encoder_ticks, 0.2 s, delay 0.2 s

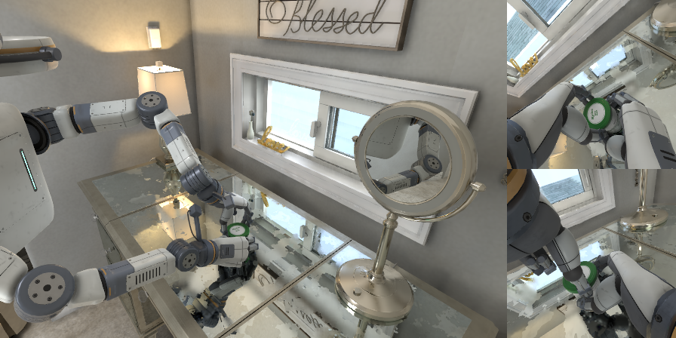R joints 51 4 -72 54 -135 15 -110, 560 163 16, 1 81 -59, 100 2 5, 55, tips 18 8 125, 23 80 125, 7 77 124, -10 43 56, -22 41 51. L joints 97 25 -122 83 -117 74 -64, 551 178 54, 2 0 -100, -67 -74 -1, 64, tips 20 -7 125, 23 -88 125, 5 -84 125, -10 -43 56, -22 -42 51. Torso joints 507. Camera 652 -512 602, -7 89 -45, 100 8 1
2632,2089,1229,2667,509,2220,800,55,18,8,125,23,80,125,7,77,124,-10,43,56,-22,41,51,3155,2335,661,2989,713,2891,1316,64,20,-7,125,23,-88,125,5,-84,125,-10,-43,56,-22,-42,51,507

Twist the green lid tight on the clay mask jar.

2648,2095,1197,2666,560,2208,780,92,17,-13,123,23,104,125,6,104,125,-10,41,62,-21,38,55,3161,2334,666,2991,724,2898,1310,96,17,17,122,24,-108,123,5,-110,125,-10,-40,59,-22,-40,56,507
